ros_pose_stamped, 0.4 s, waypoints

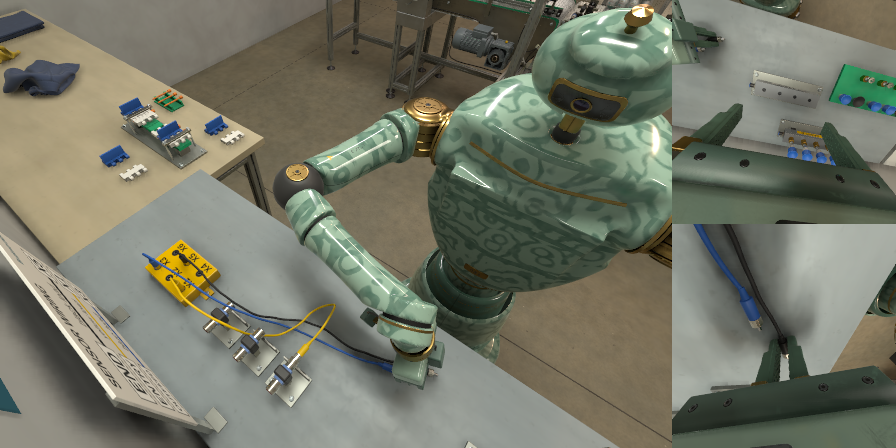R 464 1 875, -9 27 -96, -96 -28 2, 12. L 539 221 1113, 0 0 -100, 0 100 0, 110. Base. Camera 682 -21 1531, -47 -38 -79, -61 79 -2
right_pose: {position: {x: 0.4637, y: 0.0010, z: 0.8746}, orientation: {x: -0.790, y: 0.595, z: 0.120, w: 0.080}}
right_gripper: {position: 0.0118}
left_pose: {position: {x: 0.5388, y: 0.2214, z: 1.1128}, orientation: {x: 0.000, y: -1.000, z: 0.000, w: 0.001}}
left_gripper: {position: 0.1100}
base: {forward: 0.0000, left: 0.0000, turn_left: 0.000}

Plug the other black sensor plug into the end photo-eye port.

right_pose: {position: {x: 0.4626, y: -0.0085, z: 0.8859}, orientation: {x: -0.776, y: 0.613, z: 0.122, w: 0.082}}
right_gripper: {position: 0.0000}
left_pose: {position: {x: 0.5387, y: 0.2212, z: 1.1131}, orientation: {x: 0.000, y: -1.000, z: 0.000, w: 0.000}}
